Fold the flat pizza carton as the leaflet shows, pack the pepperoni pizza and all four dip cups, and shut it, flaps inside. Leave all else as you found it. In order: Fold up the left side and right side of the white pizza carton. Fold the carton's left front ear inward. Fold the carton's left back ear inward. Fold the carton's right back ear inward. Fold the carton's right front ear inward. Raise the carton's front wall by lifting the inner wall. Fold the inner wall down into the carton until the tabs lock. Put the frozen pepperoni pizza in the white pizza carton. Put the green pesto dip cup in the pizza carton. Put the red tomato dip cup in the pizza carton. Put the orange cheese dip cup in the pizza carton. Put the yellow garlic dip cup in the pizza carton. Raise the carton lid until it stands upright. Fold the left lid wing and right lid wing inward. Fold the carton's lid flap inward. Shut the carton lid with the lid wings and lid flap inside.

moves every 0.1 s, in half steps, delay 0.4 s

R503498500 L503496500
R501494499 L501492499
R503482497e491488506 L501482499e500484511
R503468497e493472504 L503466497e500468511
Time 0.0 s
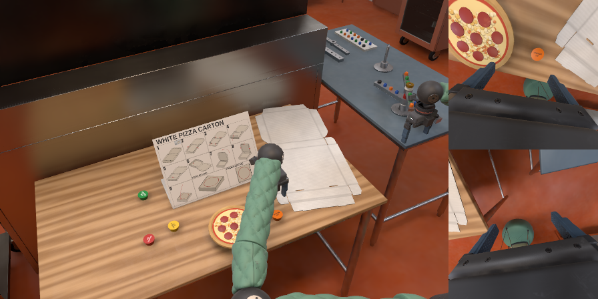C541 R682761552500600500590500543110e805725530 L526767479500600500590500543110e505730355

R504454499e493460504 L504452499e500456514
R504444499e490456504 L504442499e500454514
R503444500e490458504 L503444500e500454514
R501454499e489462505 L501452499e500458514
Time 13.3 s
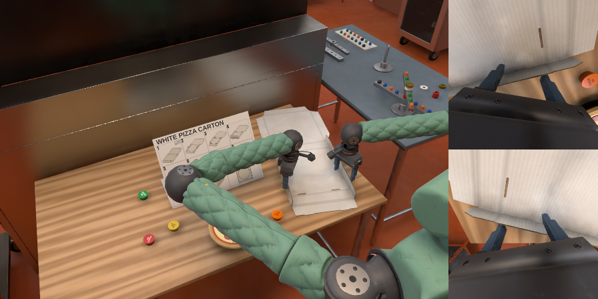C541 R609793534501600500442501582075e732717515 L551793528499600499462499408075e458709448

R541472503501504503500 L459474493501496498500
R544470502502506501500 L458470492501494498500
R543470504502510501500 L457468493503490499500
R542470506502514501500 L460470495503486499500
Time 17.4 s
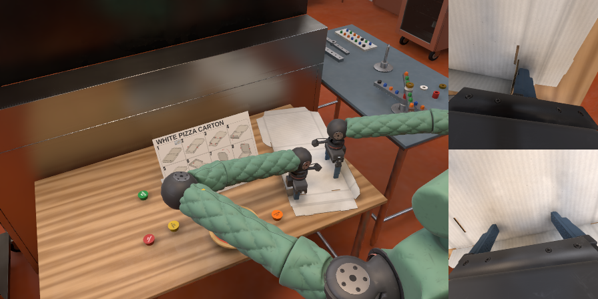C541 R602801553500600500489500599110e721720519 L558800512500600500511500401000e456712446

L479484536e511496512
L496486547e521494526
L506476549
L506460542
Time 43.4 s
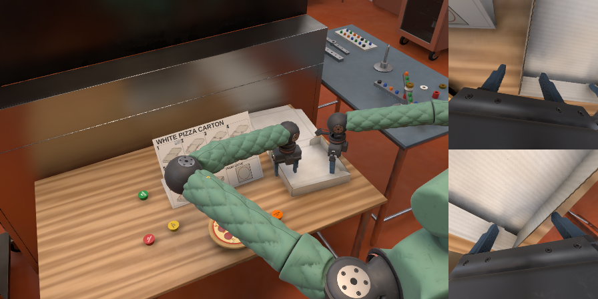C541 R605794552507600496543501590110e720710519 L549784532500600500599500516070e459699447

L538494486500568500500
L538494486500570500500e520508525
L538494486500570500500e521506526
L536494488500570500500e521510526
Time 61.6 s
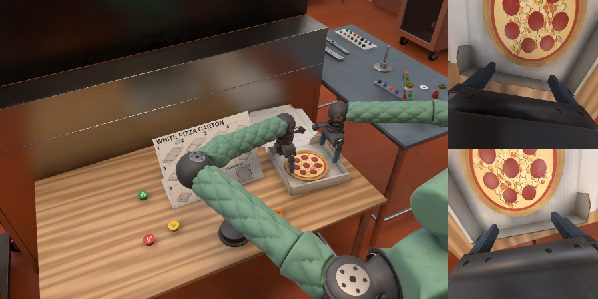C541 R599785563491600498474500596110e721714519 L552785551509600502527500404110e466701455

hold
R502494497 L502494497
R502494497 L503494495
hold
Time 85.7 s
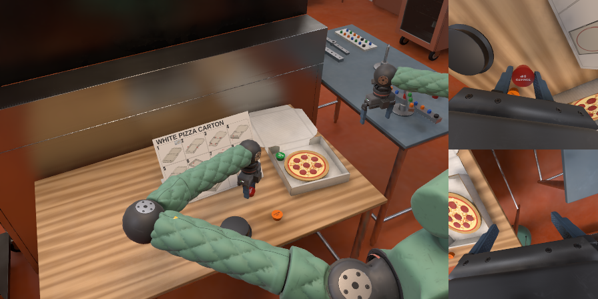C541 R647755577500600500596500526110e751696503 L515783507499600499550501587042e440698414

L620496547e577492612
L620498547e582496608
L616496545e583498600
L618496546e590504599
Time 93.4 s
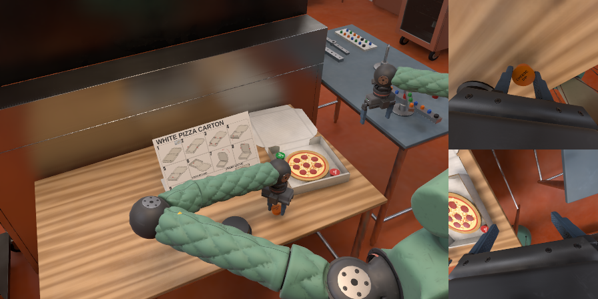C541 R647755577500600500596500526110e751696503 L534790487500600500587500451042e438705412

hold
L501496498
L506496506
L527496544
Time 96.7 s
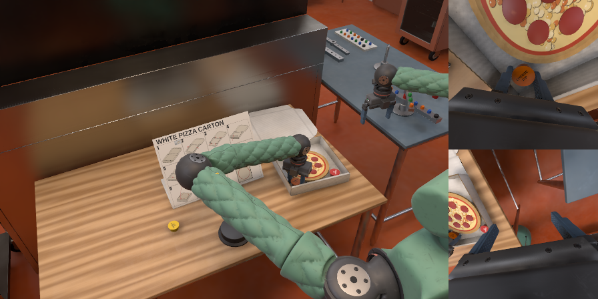C541 R648755577500600500596500526110e752696503 L559801530500600500587500451042e465705455

L499476497
L499436497
L489412495e494466487
L473416487e485468476
L444444476e466484457
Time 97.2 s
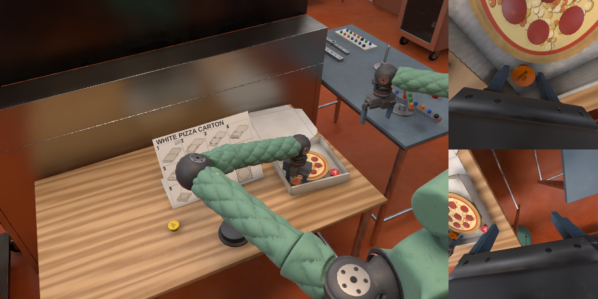C541 R648755577500600500596500526110e752696503 L559799530500600500587500451058e465704455

L411472464e445502433
L388492456e435512417
L381498451e439516415
L381500451e442518412
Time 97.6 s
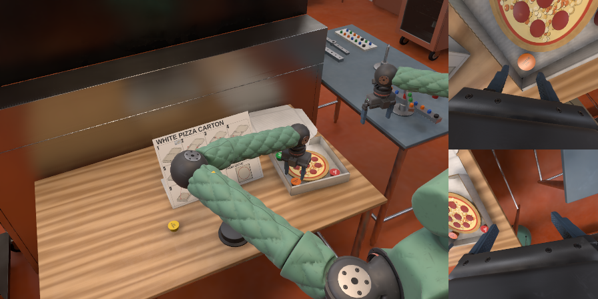C541 R648755577500600500596501526110e752696503 L556785528500600500587500451058e463698451

L382500450e448520411
L381500451e452522409
L386498452e458522411
L383498452e460524407
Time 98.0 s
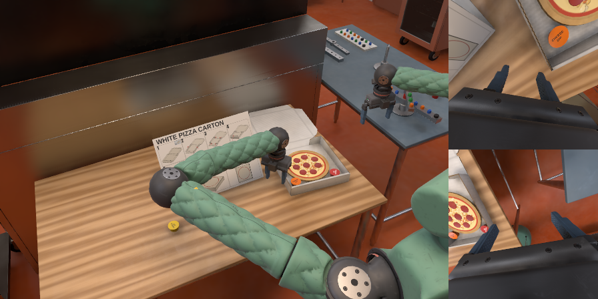C541 R648755577500600500596500526110e752696503 L533783520500600500587500451058e450698433

L383498452e467524412
L386500452e472526415
L384500451e476526415
L385498454e482522421
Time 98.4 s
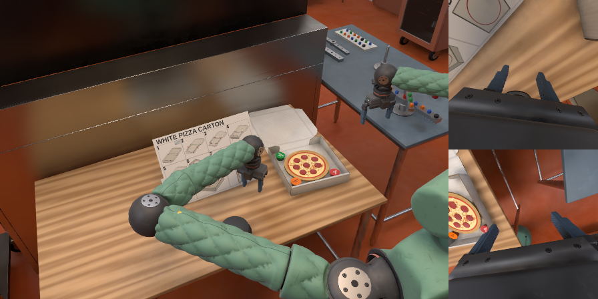C541 R648755577500600500596500526110e752696503 L506784509500600500587500451058e436703406

L386498455e486522426
L385498454e489522429
L387498453e492524432
L386498452e495520437
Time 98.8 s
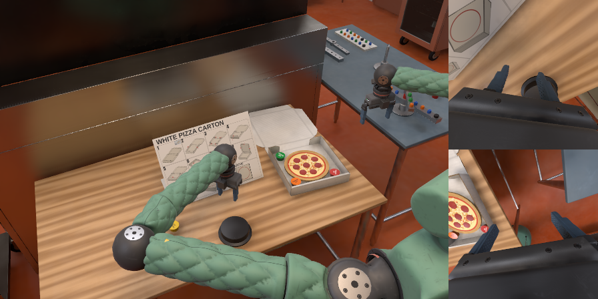C541 R647755576500600500596500526110e751696503 L481784499500600500587500451058e430708385

L384498451
L383498452
L383496452
L412498462
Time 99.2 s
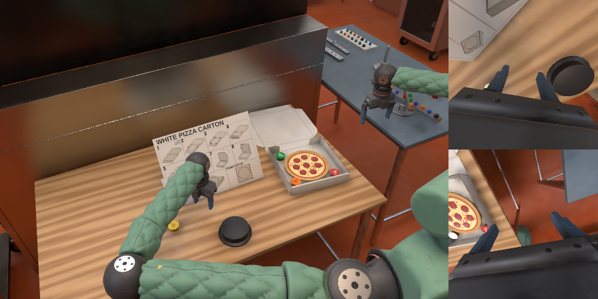C541 R647755577500600500596500526110e751696503 L460784491500600500587500451058e428713371

L455496478
L493496496
hold
hold
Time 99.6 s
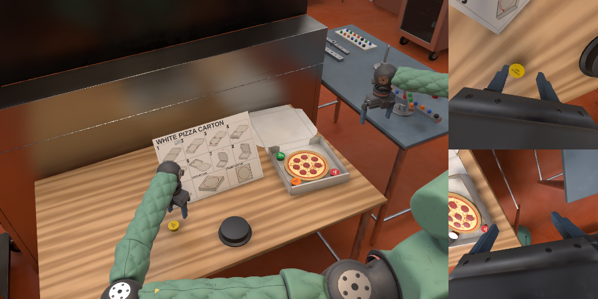C541 R647755576500600500596500526110e751697503 L436785481500600500587500451058e428718356

hold
hold
L506494499
L507494500
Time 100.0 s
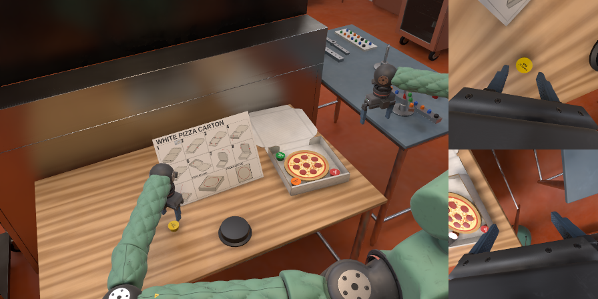C541 R647755577500600500596500526110e751697503 L433785480500600500587500451058e428719353

hold
hold
hold
L501524496
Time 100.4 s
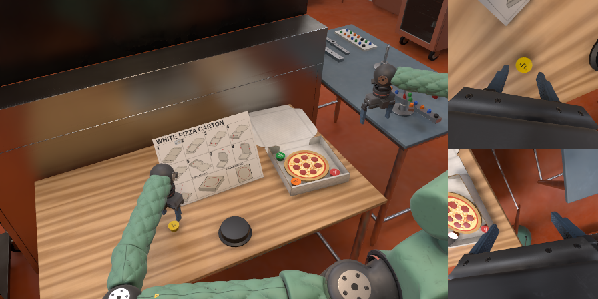C541 R647755576500600500596500526110e751697503 L433785480500600500587500451058e428719353

L500550493
L500558493
L501550496e500496519
L504540498e499492523
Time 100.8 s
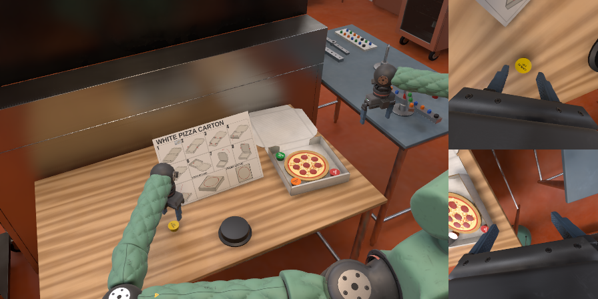C541 R647755577500600500596500526110e751697503 L434785480500600500587500451058e428719354

L503532499
L504518498
L501506498
hold
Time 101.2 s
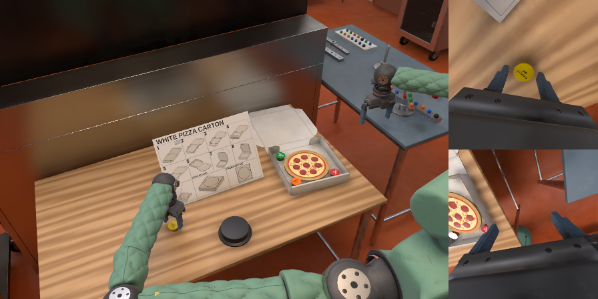C541 R647755577500600500596500526110e751697503 L433797479500600500587500451058e428720354

hold
L504494498500500500482
hold
hold
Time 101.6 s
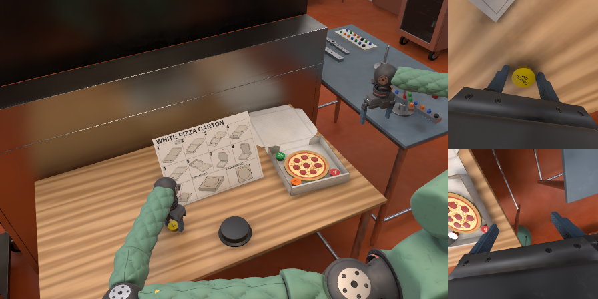C541 R647755577500600500596500526110e751696503 L433801479500600500587500451058e428720355

hold
L501492498
L501462498
L503430499
L503412499
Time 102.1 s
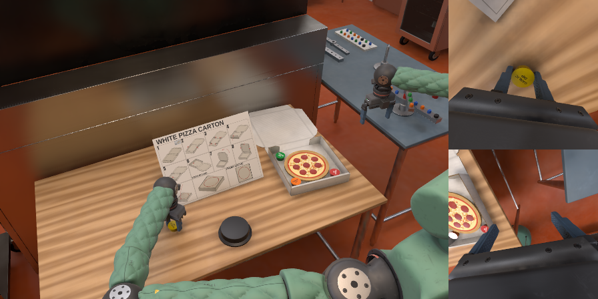C541 R647755577500600500596500526110e751696503 L433801479500600500587500451042e428720355

L503416499
L501444498
hold
L501496498
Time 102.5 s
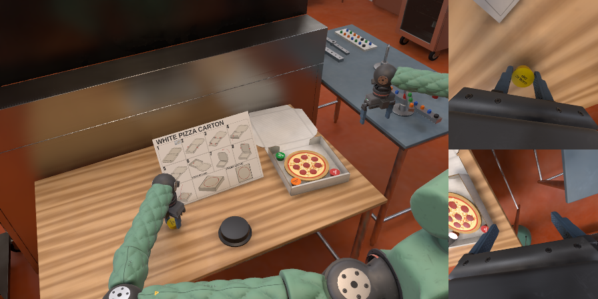C541 R647755577500600500596500526110e751696503 L433795479500600500587500451042e428719354

hold
L511496502
L548496522
L589496543
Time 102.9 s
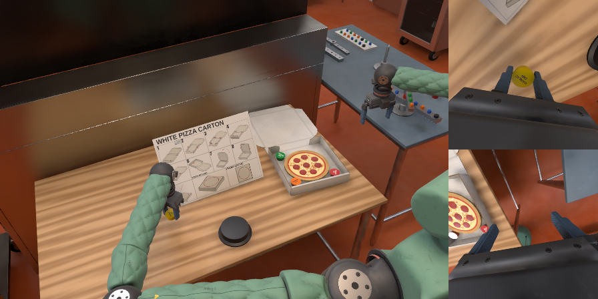C541 R647755576500600500596500526110e751696503 L433783479500600500587500451042e428719353

L612496559e499470593
L617496559e503462598
L615494558
L610494555
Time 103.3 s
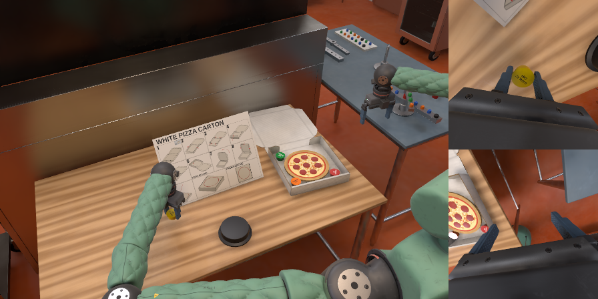C541 R647755576500600500596500526110e752696503 L436784481500600500587500451042e428718355

L612494556
L612498556e517474609
L613496557e525470616
L612496559e529476617
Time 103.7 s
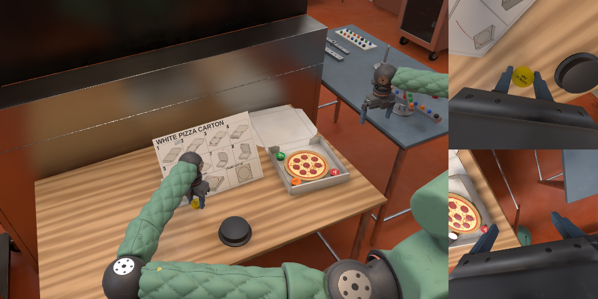C541 R647755577500600500596500526110e751697503 L462784495499600500587500451042e429711376

L614496560e535480618
L609496559e538480613
L608494561e547482619
L609494564e551488619
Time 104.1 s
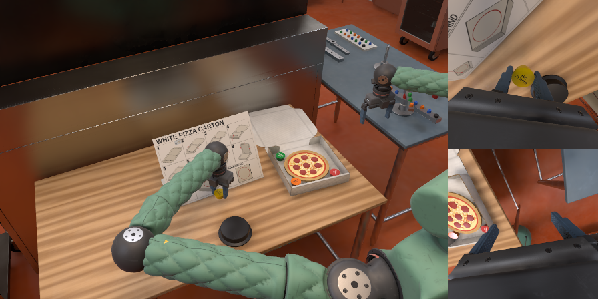C541 R647755577500600500596500526110e751696503 L482783505500600500587500451042e432706391

L605496566e556488615
L606496569e566488619
L603496569e569496614
L603496572e574502613
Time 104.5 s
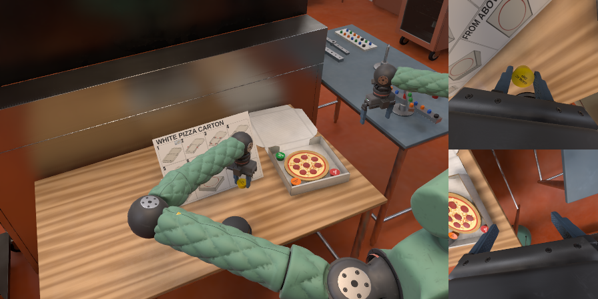C541 R647755577500600500596500526110e751696503 L508783520500600499587500451042e441701419

L602496574e578504608
L598496573e583504604
L597498575e588506600
L596496577e595512600
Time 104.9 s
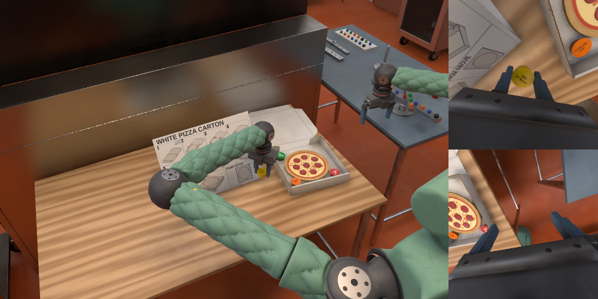C541 R648755577500600500596500526110e752696503 L526783533500600499587500451042e451699435

L593496577e594514590
L596496579e601520590
L596498579e606524586
L593496577e610526581
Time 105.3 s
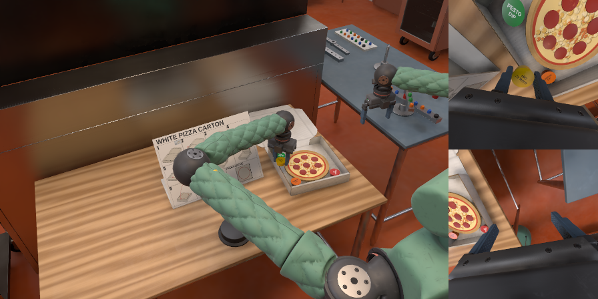C541 R648755577500600500596500526110e752696503 L550783551500600499587500451042e471698460

L595494578e614524574
L592500574e617528569
L578512563
L561530549
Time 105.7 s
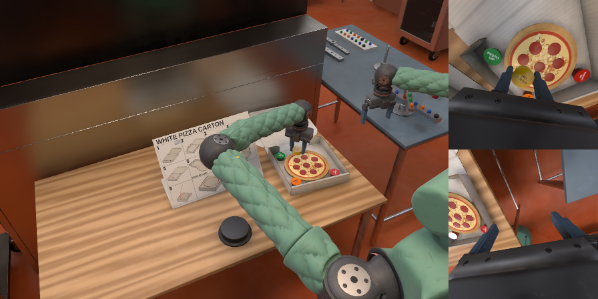C541 R648755577500600500596500526110e752696503 L570783568500600499587500451042e491700476

L529554526
L509574508e535558520
L496566499e523550515
L497544498e521538511
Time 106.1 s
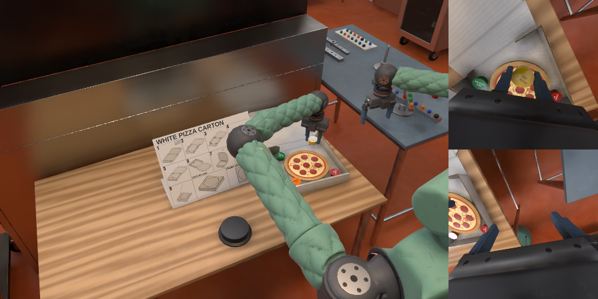C541 R648755577500600500596500526110e752696503 L587784581500600499587500451042e507703485

L499520497
hold
hold
hold
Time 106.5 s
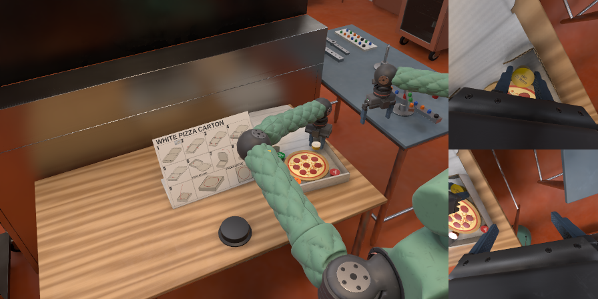C541 R648755577500600500596500526110e751696503 L590799585500600499587500451042e513711489

R477514532509480508460 L498500496500500500514
R454530568515460517460 L498492496
R441540583518452524460 L498460499
R441540583518450524474e455550533 L499422497
